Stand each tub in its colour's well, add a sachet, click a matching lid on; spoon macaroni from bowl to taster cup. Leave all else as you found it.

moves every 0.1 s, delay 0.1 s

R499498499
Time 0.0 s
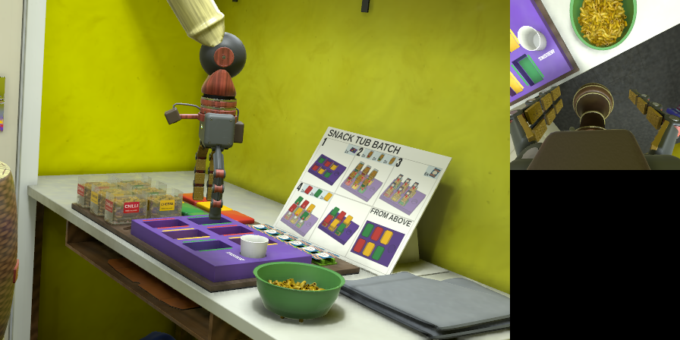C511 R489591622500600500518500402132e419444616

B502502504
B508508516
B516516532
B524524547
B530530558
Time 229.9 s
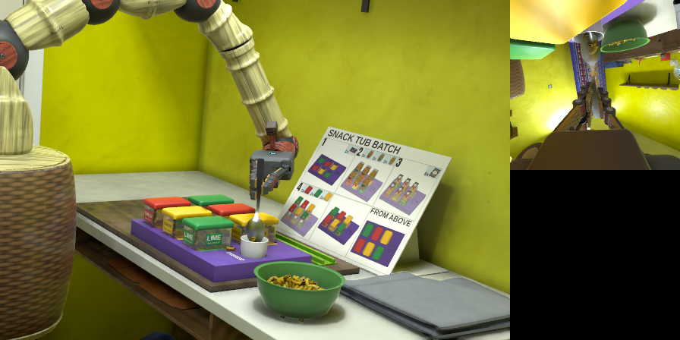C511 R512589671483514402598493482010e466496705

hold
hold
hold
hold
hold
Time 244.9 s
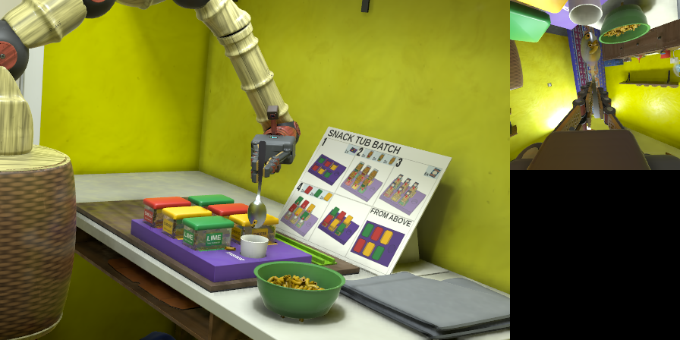C511 R512580669483516403598494482010e464488702

R507501445520500496500
R509503446520499496500
R509504447520499496500
R508506447520499497500
R508507448521500496500
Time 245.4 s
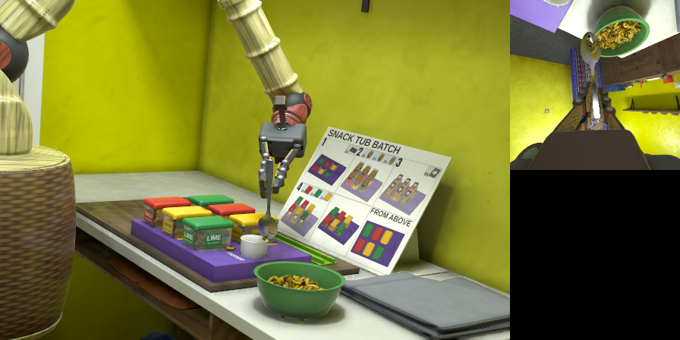C511 R516582642486548413598494480010e461468681

R508508448521500496500
R509509449520500496500
R508510450520499496500
R508511451520499496500
R508512452520500496500
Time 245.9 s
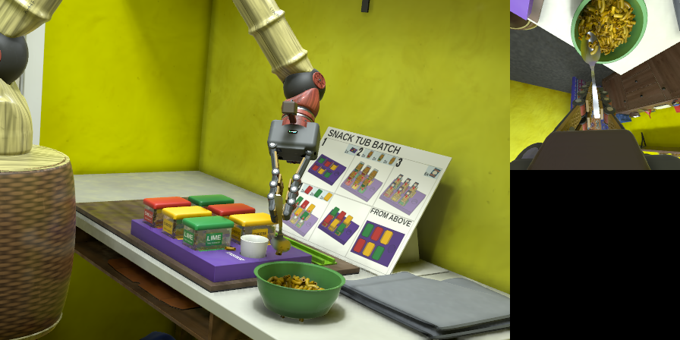C511 R521587615489576436598496478010e457458656

R508514453519500496500
R508518456519500496500
R507520461519499495500
R503526471518499496500
R498529481515500496500
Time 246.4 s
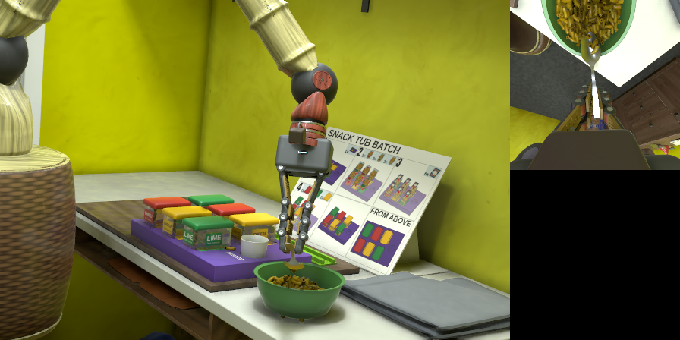C511 R526597592494594466597497477010e456458634

R497523491
R497511496501500499500
R497499498494499501500
R497491497488500502500
R498486497484500503500
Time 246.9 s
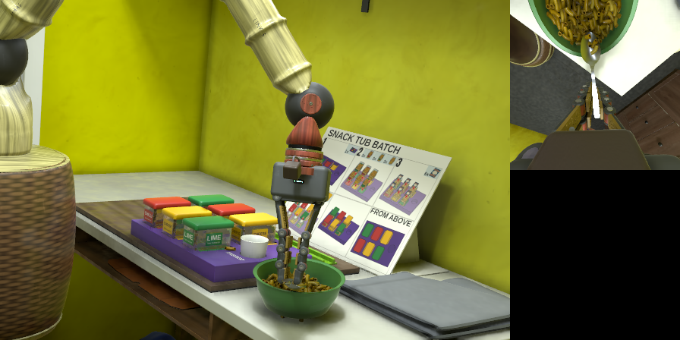C511 R525606586497597476597497477010e458462626

R498484498482500504500
R499485499482500504500
R499487498484500503500
R498490496488500502500
R497492494493500501500
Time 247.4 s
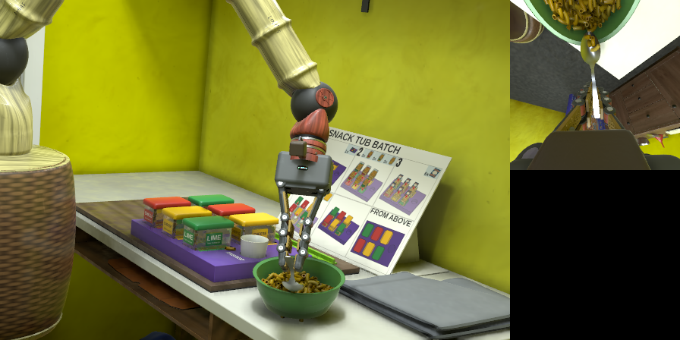C511 R525600585492587451598496478010e460463635

R498489495
R498486497
R499489500499500500500
hold
R499499501
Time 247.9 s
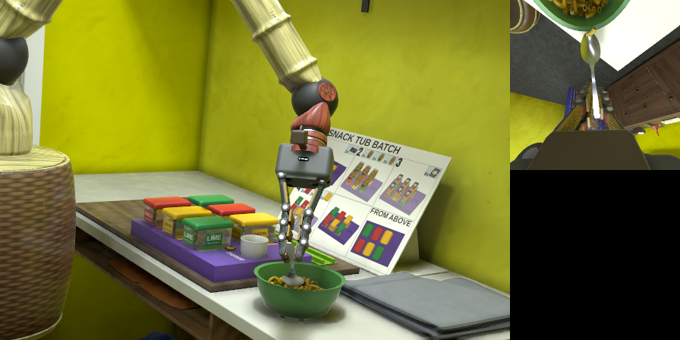C511 R525595583492584446598496478010e459461636

Re506498498
hold
hold
hold
hold
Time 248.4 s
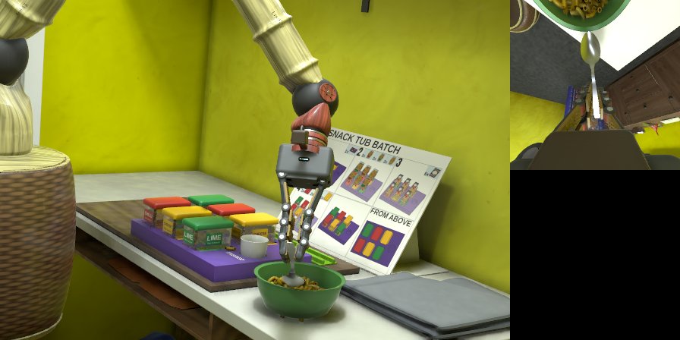C511 R525595583491583445598496479010e459461636

hold
R498498501
R498498502
hold
hold
hold
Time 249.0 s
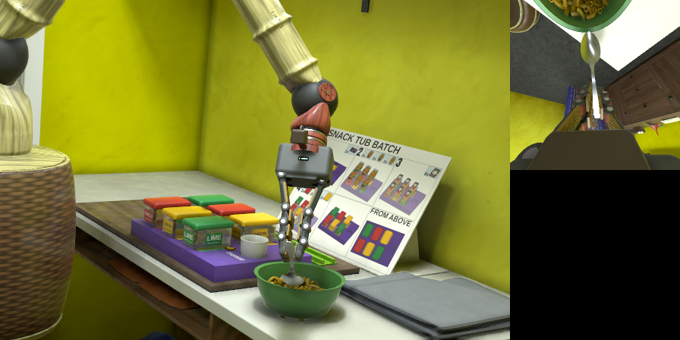C511 R525595584491583445598496479010e459461636

R499486500
R498475501
R496469505501501499500
R492474510502502499500
R486483522503504498500
R480493534505505498500
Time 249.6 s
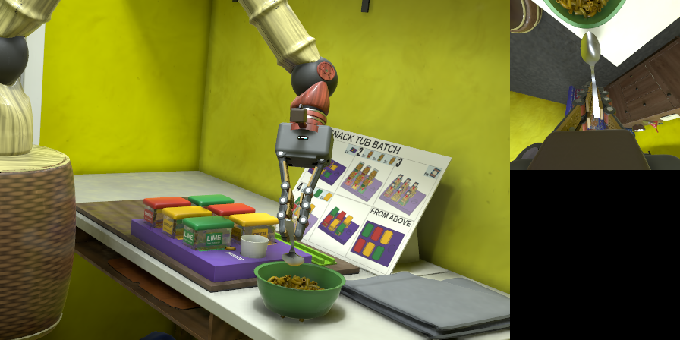C511 R524585585492584446597495477010e454455638

R474500543506506497500
R473500546507507497500
R472501547507507496500
R472501547507507496500
R471502548507507497500
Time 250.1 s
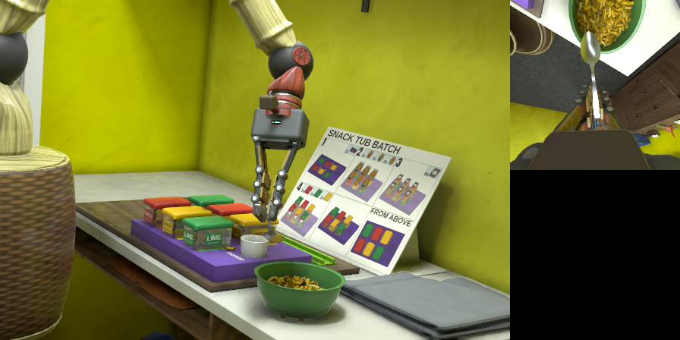C511 R512584606492589455594492467010e445447645

R472501548508507497500
R472502549508507497500
R473502549508507496500
R473502549508507497500
R473502549508507497500
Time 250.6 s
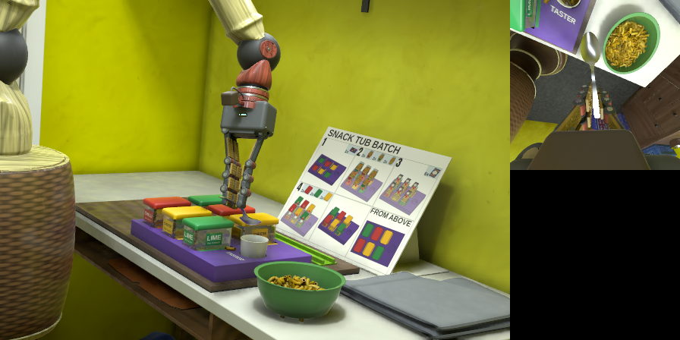C511 R499586631494594466589490456010e435440653

R472504550508507497500
R473505551508508496500
R473505551508507496500
R473505551508507497500
R473506551508507497500
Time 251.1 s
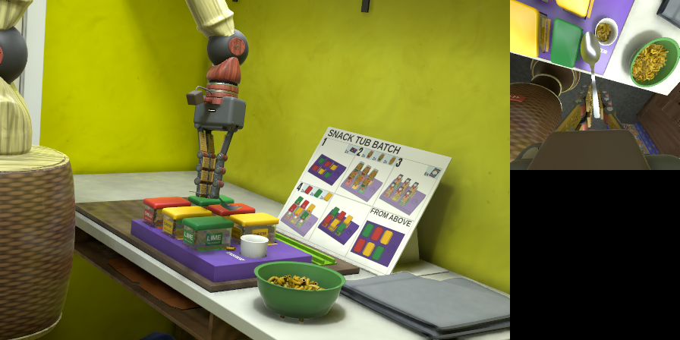C511 R486588656497598478582490444010e426437661

R474506552508507496500
R473507552508507496500
R473506552508507497500
R474506552508507497500
R475506552508507497500
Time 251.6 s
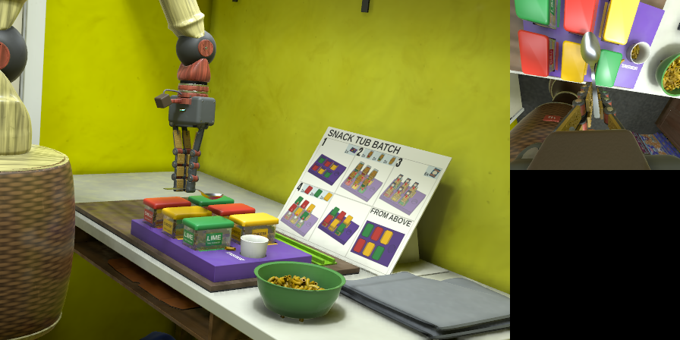C511 R473592682502599489574491433010e418435669

R475507552508507497500
R475506553509507496500
R475506554509506496500
R476506554509506497500
R476507553508507497500
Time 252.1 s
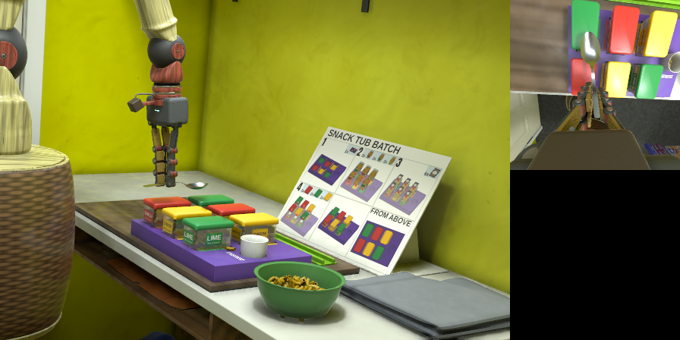C511 R460596710509600500565494424010e412436678

R477509552508507497500
R481517543507505498500
R486528530505503499500
R493540515e519527533
R497546505
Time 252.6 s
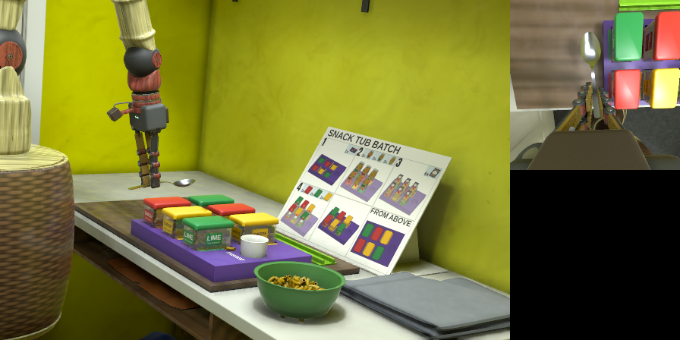C511 R450604733514599508557499418010e410442690

R499543499502500500500
R499534498
R499523498
R499516498
R500508499
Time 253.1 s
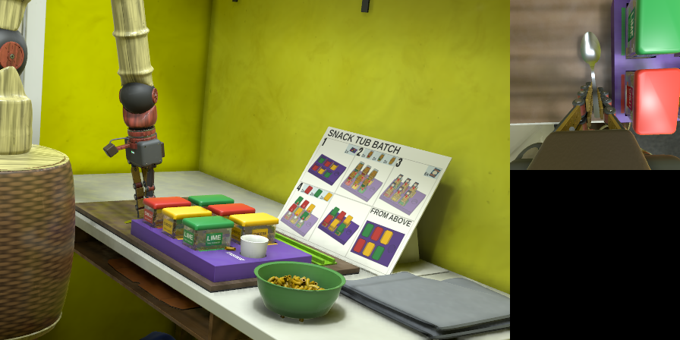C511 R450624734514598510557500418010e416457698

hold
hold
hold
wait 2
R500499498
hold
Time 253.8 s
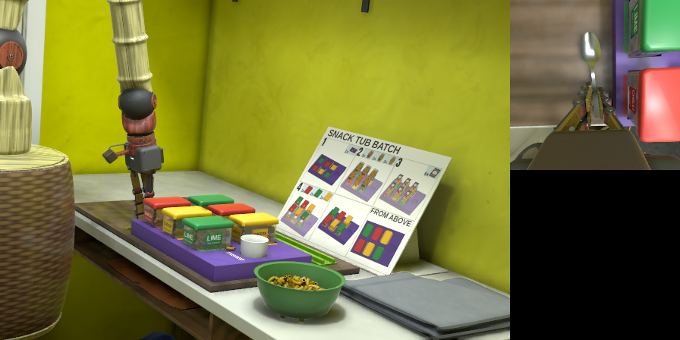C511 R450626734515598510557500418010e416460698

R500499498
hold
hold
R500498498500500500518
hold
hold
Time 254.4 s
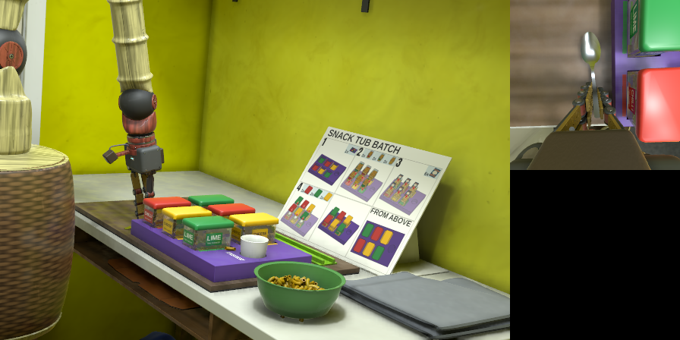C511 R450626734514598510557500418010e416460698

R499499499
hold
hold
hold
hold
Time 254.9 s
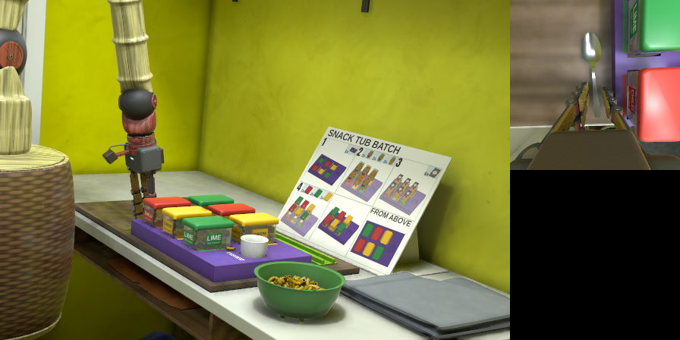C511 R450626734514598510557500418028e416460698

R500492499
R500481499
R500469499
R500460498
R500456498
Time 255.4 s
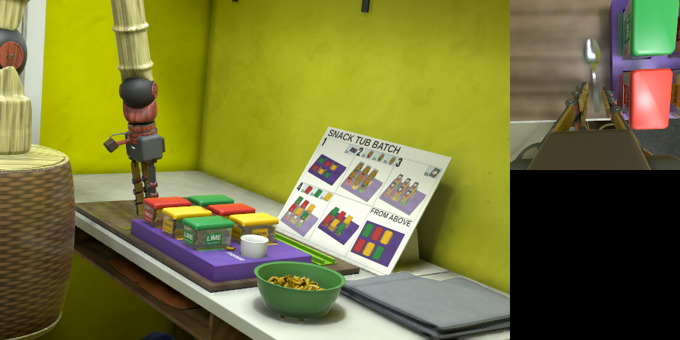C511 R450618734515598511557500418028e415454697

R500454499
R499453499500500500540
R500452499500500500540
R500456498500500500540
R500464498499500500540
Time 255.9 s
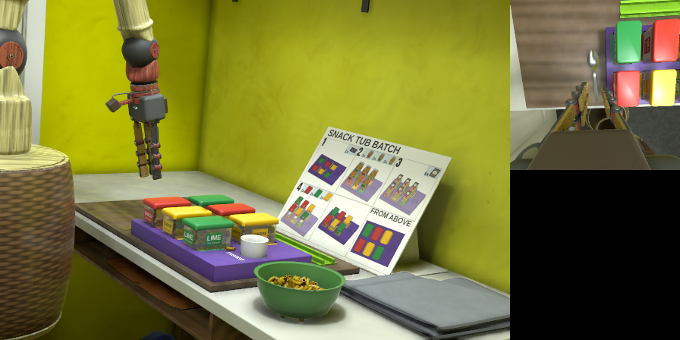C511 R450594734515598511557501418028e407437687

R500476499499500500540
R500489500500500501535e499495499
R500497499500500501500
R500499499
hold
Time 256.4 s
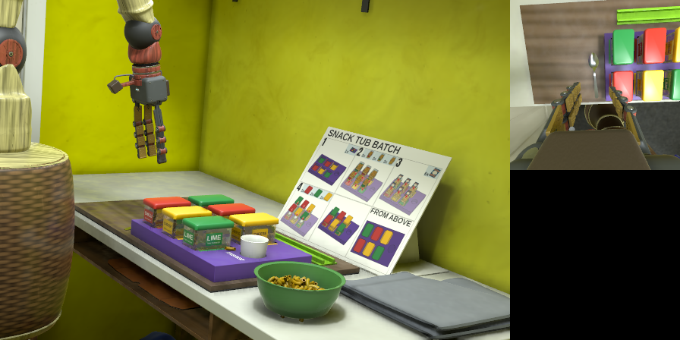C511 R450587734514598511557500418065e403431682

hold
hold
hold
hold
hold
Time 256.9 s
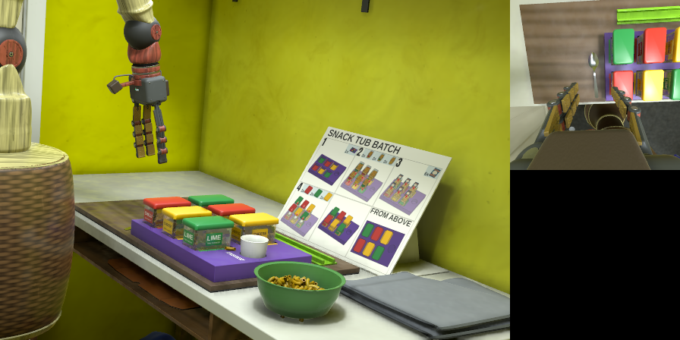C511 R450587734514598510557500418070e403431682

hold
hold
hold
hold
hold
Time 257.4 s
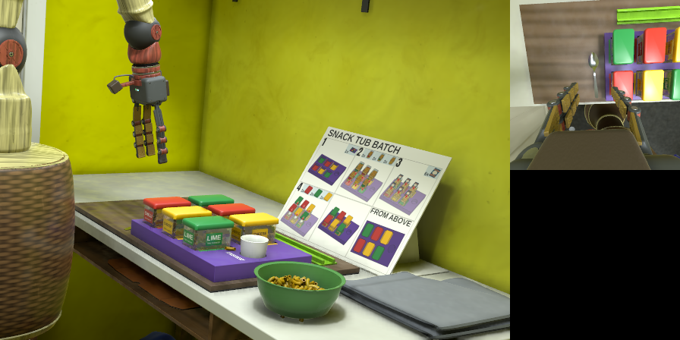C511 R450587734514598510557500418070e403431682

done
